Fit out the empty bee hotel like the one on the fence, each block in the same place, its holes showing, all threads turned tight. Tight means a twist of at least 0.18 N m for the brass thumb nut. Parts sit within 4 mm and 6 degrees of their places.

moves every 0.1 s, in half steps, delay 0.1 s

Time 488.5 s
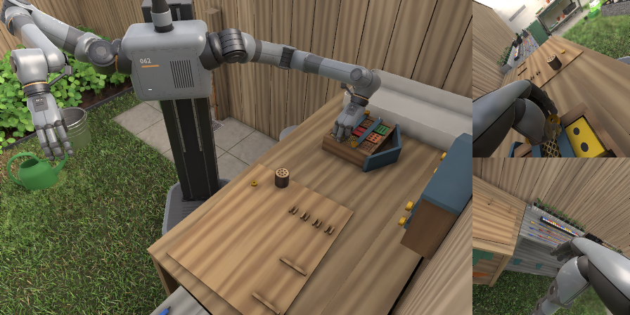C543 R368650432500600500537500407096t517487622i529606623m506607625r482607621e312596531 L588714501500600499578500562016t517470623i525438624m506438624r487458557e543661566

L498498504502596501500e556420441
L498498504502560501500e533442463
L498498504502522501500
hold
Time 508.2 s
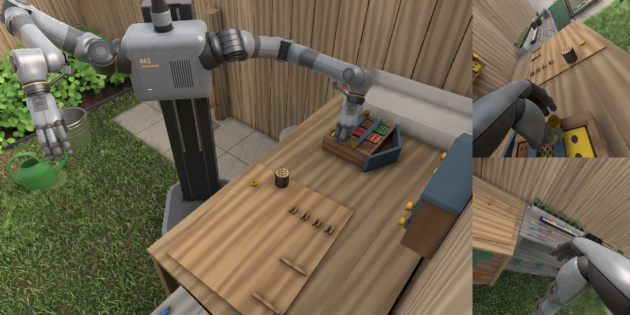C543 R368650432500600500537500407096t517487622i529606623m506607625r482607621e312596531 L588713500500600501522499597033t517478624i526429625m506428625r487460565e528665582

L499502497501388498500
L501500498498388499500e434544515
R500500500 L502498496499388497500
L502500496501390498500e452574462
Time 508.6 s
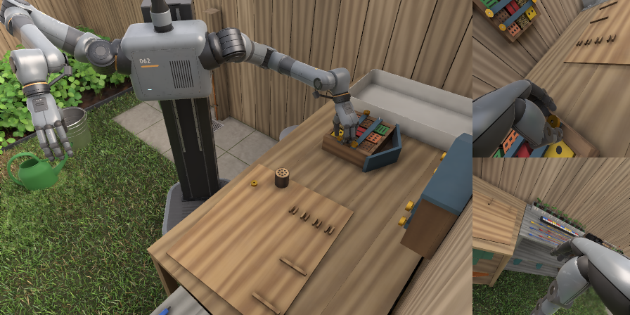C543 R368650432500600500537500407096t517487622i529606623m506607625r482607621e312596531 L588713500499600500443499582033t517478624i526428625m506429625r487460567e514676584

L504500497501396498500
L502500496501434498500
L501500498501476498500
hold
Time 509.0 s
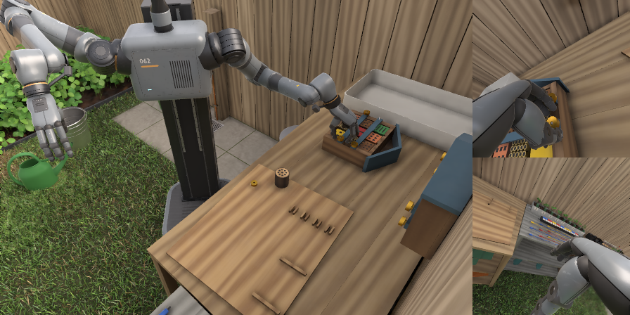C543 R368650431500600500537500407096t517487622i529606623m506607625r482607621e312596531 L588713499500600500407500536033t517478624i526428625m506428625r487460567e510686577

hold
hold
hold
L498500504t500495500i500505500m500506500
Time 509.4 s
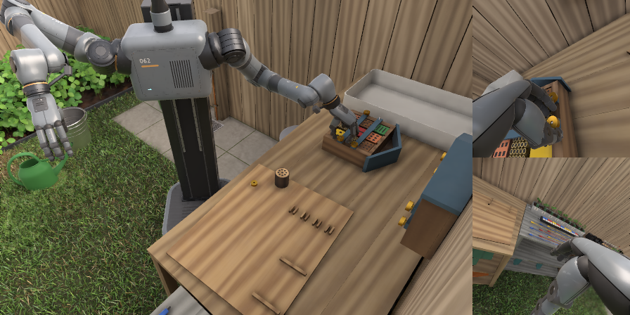C543 R368650432500600500537500407096t517487622i529606623m506607625r482607621e312596531 L588713500500600500407500536033t517478624i526428625m506428625r487460567e510686577

L496500507
Lt500495500i500505500m500506500
L499500502500502500500t500496500i500505500m500506500
L500500500t500496500i500505500m500506500
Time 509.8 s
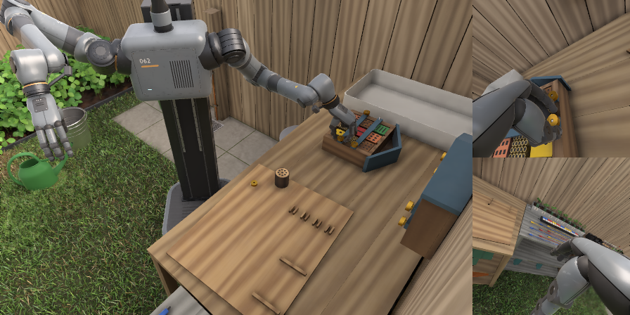C543 R368650432500600500537500407096t517487622i529606623m506607625r482607621e312596531 L588714501500600500407500536022t517473624i525434625m506434625r487460567e509686577

Lt500501500i500505500m500501499
Li500505500
L500500500499502502500t500498500i500501500m500502499
L500500500500506500500t501488497i500505498m500508498r500500499
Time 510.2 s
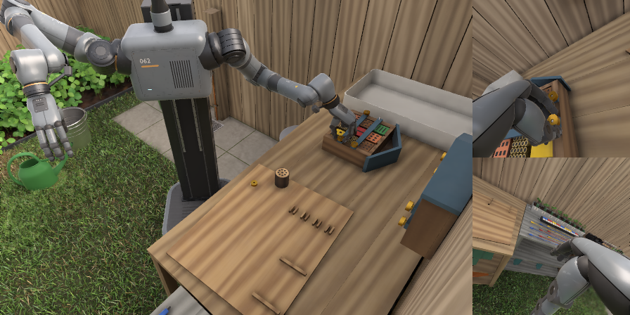C543 R368650432500600500537500407096t517487622i529606623m506607625r482607621e312596531 L588714501500600500407500537020t517473624i525438625m506435625r487460567e509686577

L499500502500510500500t502481495i499508497m500511497r500500497
L497500501500526500500t502479494i499509497m500511496
L497500501500542500500t502477492i499510496m500512494r500500497
L497500501500548500500t501479493m500511495r500500497
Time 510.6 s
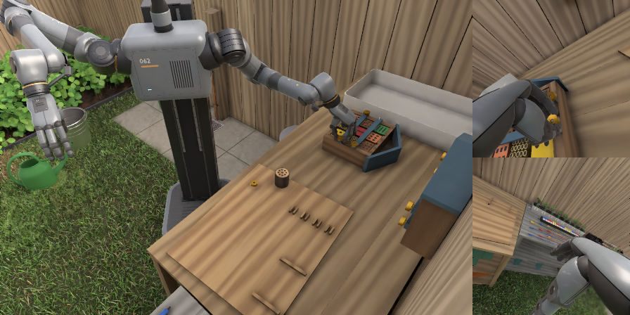C543 R368650431500600500537500407096t517487622i529606623m506607625r482607621e312596531 L588714501500600500414500550016t518470624i525439624m506437625r487460564e510682581

L498500499500546500500t500479493i499511496m500512495r500500497
L498500499500530500500t499477491i499513495m500513494r500500497
Lt499474490i499514495m500514494r500500497
Lt499472489i499515495
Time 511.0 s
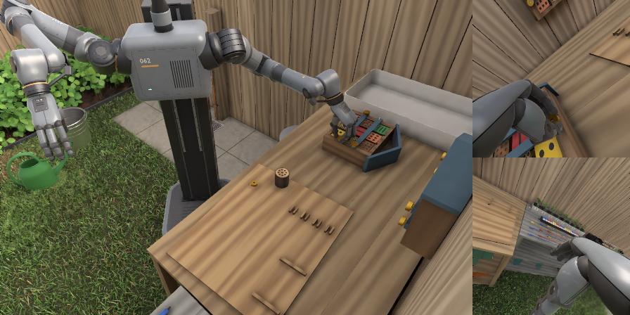C543 R368650432500600500537500407096t517487622i529606623m506607625r482607621e312596531 L588714501500600501430500571015t519470623i525439624m506438624r487459560e512678584

Lm500515493r500499498
Lt499479492i499511496m500511495
Lt499493498i500504499m500504499r500500501
L498500499499500502500t500501500i500499500m500499500
L498500499499496502500t500501500i500499500m500499500
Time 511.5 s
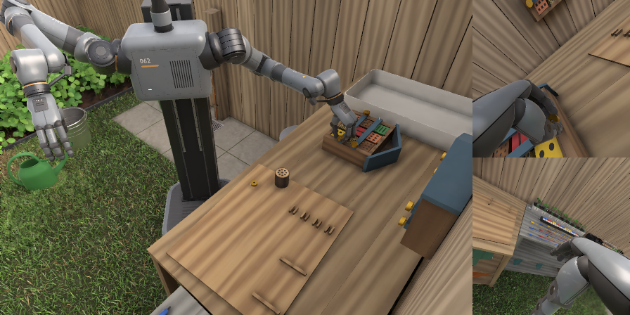C543 R368650432500600500537500407096t517487622i529606623m506607625r482607621e312596531 L588714501500600500429500571017t519471624i525438625m506437625r487459559e512678584

L500500500500490500500t500501500i500498500m500498500
L500500500500488500500t500502500i500498500m500498500
L502500501500484500500t500505500i501494500m500494500r500500501
L504500502500470500500t499507500i501493500m500492499r500501504
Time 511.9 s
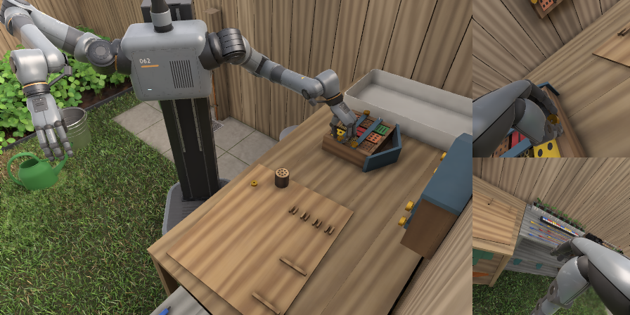C543 R368650432500600500537500407096t517487622i529606623m506607625r482607621e312596531 L588714501500600500423500564023t519474624i525434625m506433625r487459560e511680583

L503500499501458498500t498505500m500495500r500501505
L501500498501470498500t498502500m500498500r500500505
Li500499500
Lr500500502
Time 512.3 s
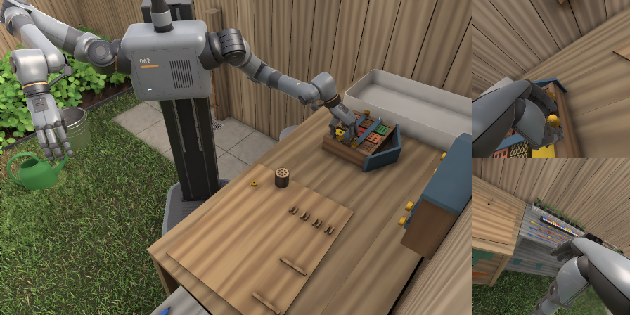C543 R368650431500600500537500407096t517487622i529606623m506607625r482607621e312596531 L588714500500600500412500547033t517478624i526429625m506428625r487460565e509684579

hold
Lr500500501
hold
L499500502
hold
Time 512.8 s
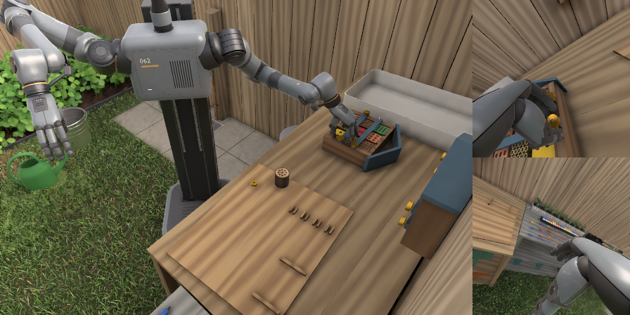C543 R368650432500600500537500407096t517487622i529606623m506607625r482607621e312596531 L588714501500600500412500547033t517478624i526429625m506428625r487460567e509684579

hold
hold
Lt500495500i500505500m500505500
hold
Lt500495500i500505500m500505500
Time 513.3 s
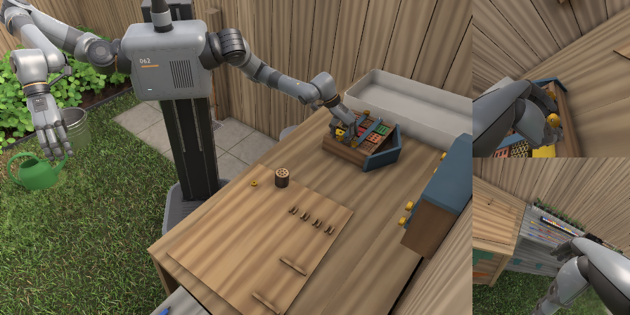C543 R368650432500600500537500407096t517487622i529606623m506607625r482607621e312596531 L588714501500600500412500547028t517476624i525431625m506431625r487460567e509684580

L499500502499502502500t500496500i500505500m500505500
Lt500496500i500505500m500505500
L500500500t500496500i500505500m500506500
Lt500494498i500503499m500504498
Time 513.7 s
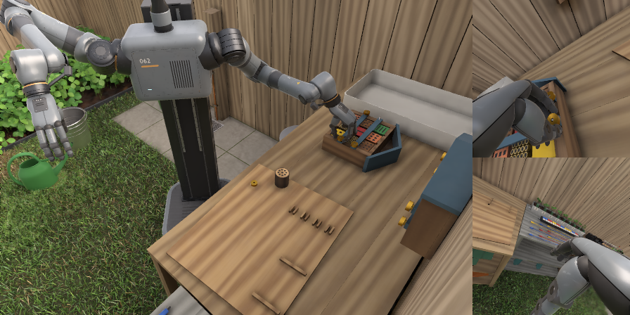C543 R368650432500600500537500407096t517487622i529606623m506607625r482607621e312596531 L588714501500600500412500548019t517472624i525437625m506436625r487460567e509683580

L498500499500502500500t502480493i499510496m500510495r500500498
L497500501500506500500t504467486i499516494m500516492r500500497
L500500500500508500500t504464483i499518493m500518491
L500498500500516500500t504465484i499518493m500519491r500500497
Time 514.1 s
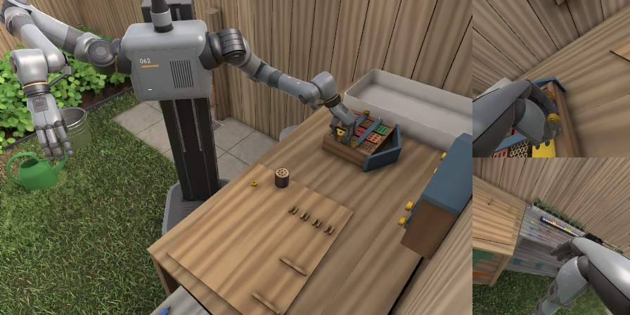C543 R368650432500600500537500407096t517487622i529606623m506607625r482607621e312596531 L588714501500600500414500551015t518469623i525438624m506437624r487460564e509683580

L500498500500526500500r500500497
L500500500500530500500r500500497
L498500499500530500500r500500497
L497500501500530500500e513472518
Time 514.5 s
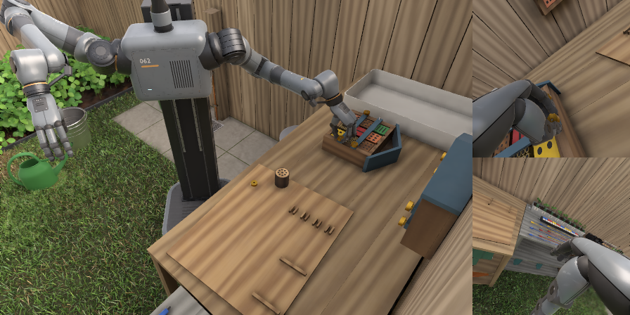C543 R368650432500600500537500407096t517487622i529606623m506607625r482607621e312596531 L588714501500600500426500567014t520469623i525438624m506437624r487460560e511679584

L497500501500530500500t501466484m500517492r500499497
L497500501500530500500
L497500501500530500500
L497500501500530500500i499519493r500499499e509494500
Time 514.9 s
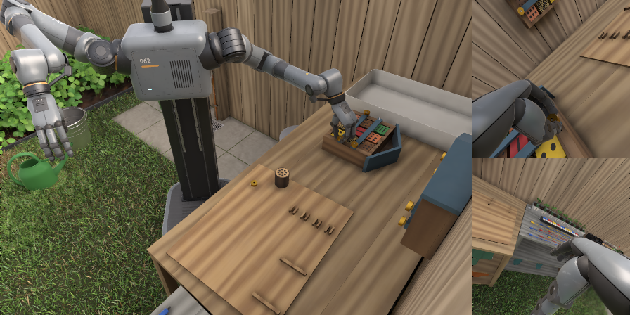C543 R368650432500600500537500407096t517487622i529606623m506607625r482607621e312596531 L588714501500600500443500582014t520468623i525438624m506438624r487459558e514673586

L498498499500528500500e505510491
L498498499500518500500
hold
Lt499467484i499517493r500499499
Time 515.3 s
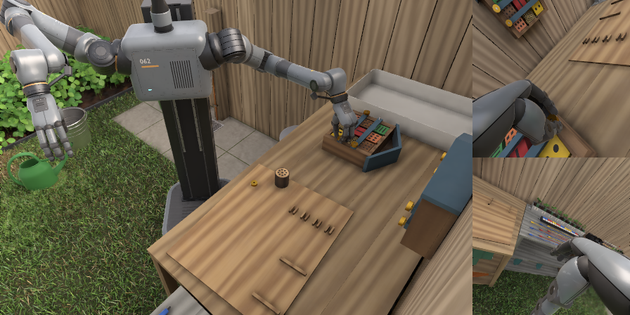C543 R368650432500600500537500407096t517487622i529606623m506607625r482607621e312596531 L587714501500600501454500589013t520468623i525440624m506437624r486457556e515675585

hold
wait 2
L502500501499506502500
L502500501499512502500
L501500503500520500500t498467484m500518491
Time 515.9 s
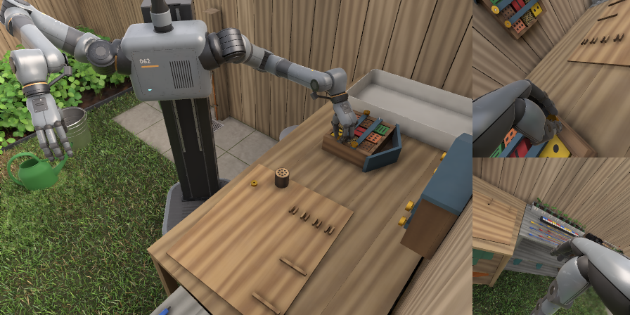C543 R367650432500600500537500407096t517487622i529606623m506607625r482607621e312596531 L587714501500600500456500590013t520468623i525440624m506437624r486457556e515674585

L501500503500524500500
L502500501500526500500
L502498501500526500500
L502498501500516500500
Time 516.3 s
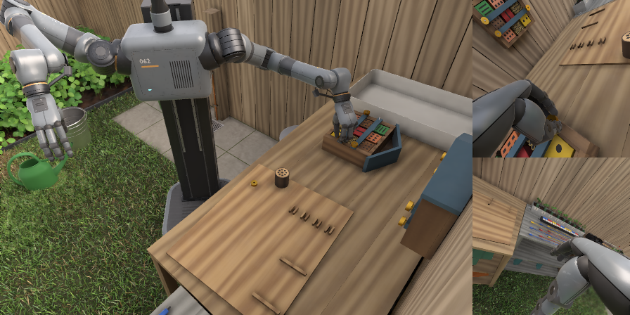C543 R368650432500600500537500407096t517487622i529606623m506607625r482607621e312596531 L587714501500600500474500596012t520468623i525441624m506437624r486457556e519672585

Lt497467485i499515494m500519491
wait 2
Lt497483494i500507497m500510496
Lt500500499i500501500m500501500
Lt500501500i500499500m500499500
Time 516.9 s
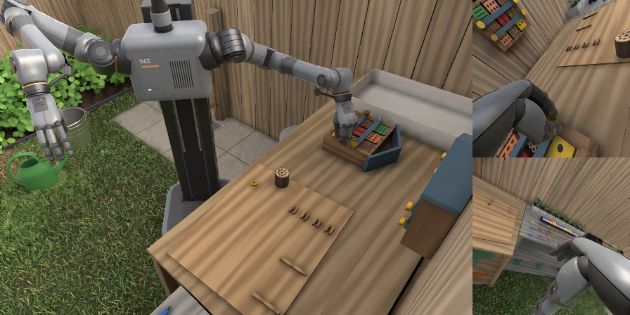C543 R368650432500600500537500407096t517487622i529606623m506607625r482607621e312596531 L587714501500600500475500597014t521469623i525440624m506436625r486457556e519672585

Lt499501500i500499500m500499500
Lt499501500i500498500m500498500
Lt499502500i500498500m500498500
Lt498509500i501490500m500492499r500502504
Lt496512500i501486500m500489499r500503506
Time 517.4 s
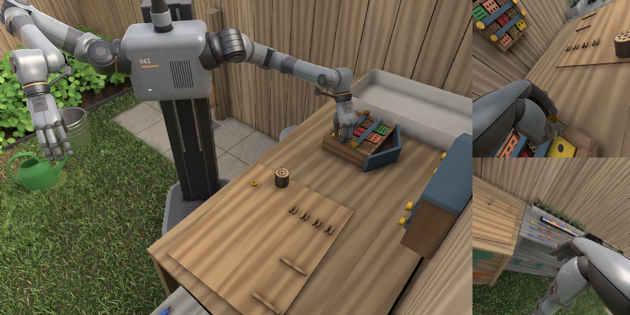C543 R368650432500600500537500407096t517487622i529606623m506607625r482607621e312596531 L587714501500600500476500597021t521472623i525437624m506433625r486457556e519671585

Lt497509500i501489500m500493500r500502508
Lt498504500i500496500m500498500
Lt499500500r500500504
Lm500501500
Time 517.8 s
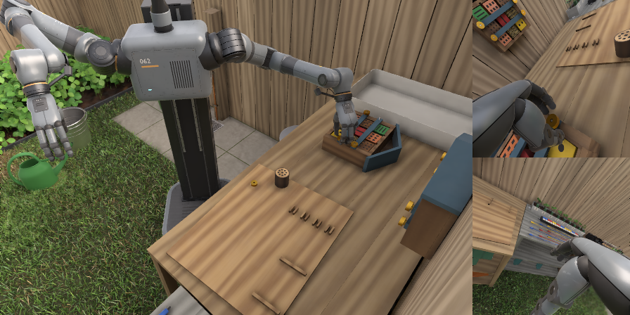C543 R368650432500600500537500407096t517487622i529606623m506607625r482607621e312596531 L587714501500600500476500597041t517482623i526425624m506425624r487460564e519671585

Lr500500502
hold
L497494501500504500500
L496486500500510500500
L489478494500516500500
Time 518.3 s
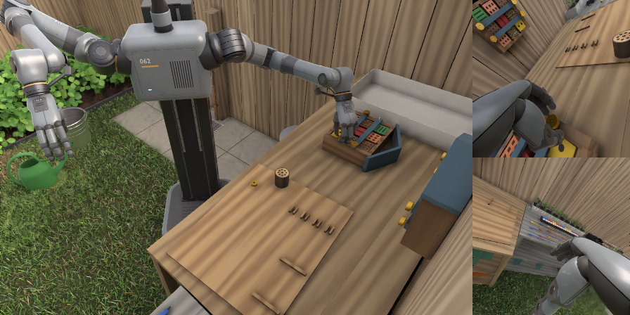C543 R368650432500600500537500407096t517487622i529606623m506607625r482607621e312596531 L587712501500600500479500598039t517481623i526425624m506425624r487460567e520671585

L478472491500522500500
L464474483500530500500
L451482477500534500500
L444488473500536500500
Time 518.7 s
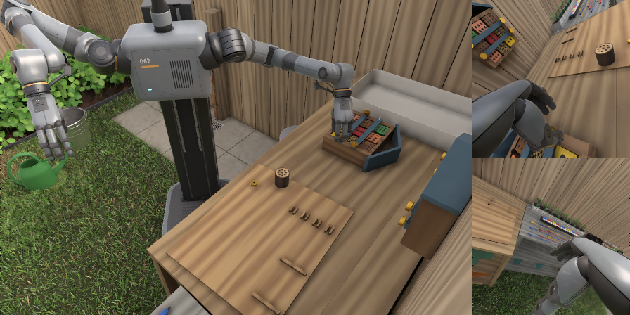C543 R368650432500600500537500407096t517487622i529606623m506607625r482607621e312596531 L580707497500600500500500600039t517481623i526425624m506425624r487460567e522669585

L441494474500536500500
L441498474500536500500
L444500473499536502500
L444498473499538502500
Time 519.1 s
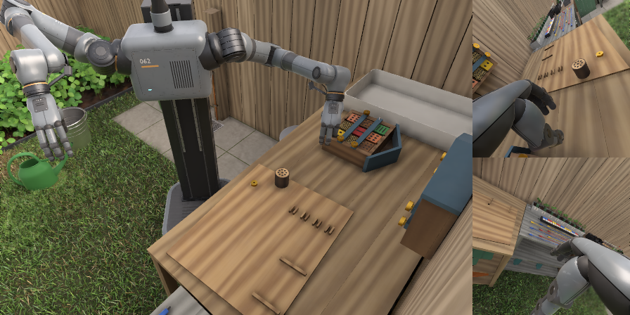C543 R368650432500600500537500407096t517487622i529606623m506607625r482607621e312596531 L567706491501600500527500596039t517481623i526425624m506425624r487460567e524668584

L441500474502538501500
L441500474500536500500
L443500475500536500500
L444498473500536500500
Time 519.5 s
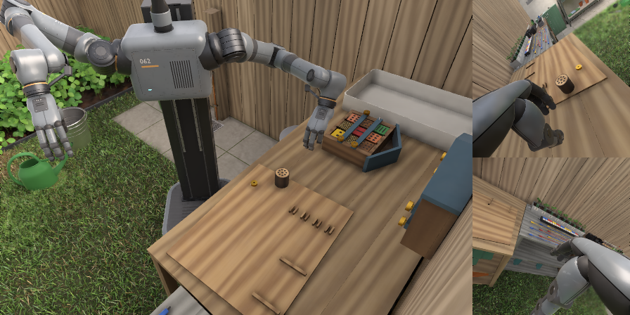C543 R368650432500600500537500407096t517487622i529606623m506607625r482607621e312596531 L555706485501600500553499585039t517481623i526425624m506425624r487460567e528668580

L444500473499536502500
L442500472499536502500
L443500475500536500500
L443498475500536500500
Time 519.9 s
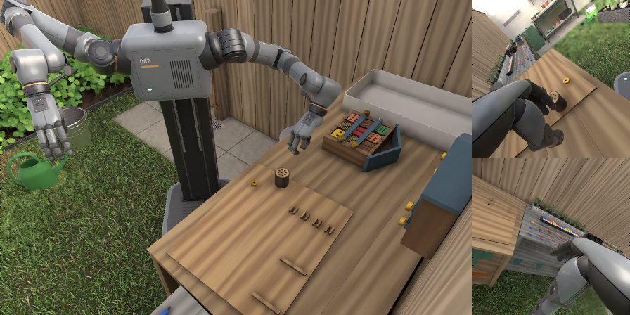C543 R368650432500600500537500407096t517487622i529606623m506607625r482607621e312596531 L542707479501600500574500568039t517481623i526425624m506425624r487460567e533668575

L443498475500536500500e530492464
L442500472500536500500e532492460
L444500473500536500500e532492456
L444500473500536500500e530496452
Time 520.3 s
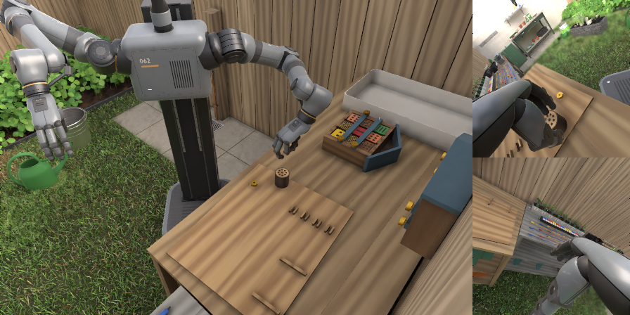C543 R368650432500600500537500407096t517487622i529606623m506607625r482607621e312596531 L530707472501600500589499545039t517481623i526425624m506425624r487460567e540666566

L443500475499538502500
L443500475499536502500
L444498473500536500500
L444500473500536500500
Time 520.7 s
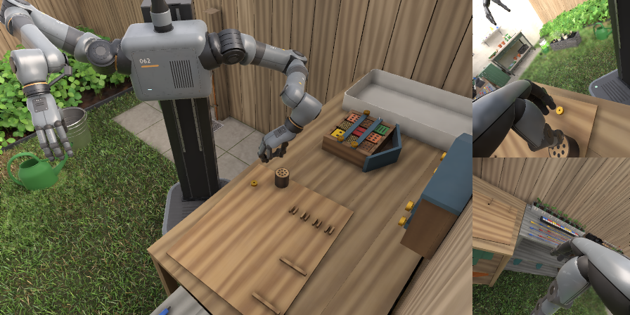C543 R368650432500600500537500407096t517487622i529606623m506607625r482607621e312596531 L517707466501600500598499518039t517481623i526425624m506425624r487460567e546666554

L444504473500536500500
L448510475500534500500
L455518479499532502500
L468526483499528502500
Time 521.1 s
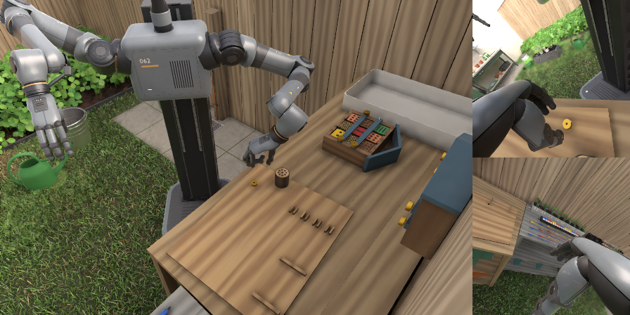C543 R368650432500600500537500407096t517487622i529606623m506607625r482607621e312596531 L507708461501600500600499495039t517481623i526425624m506425624r487460567e549665543

L481530490499520502500
L491524495500512500500
hold
hold
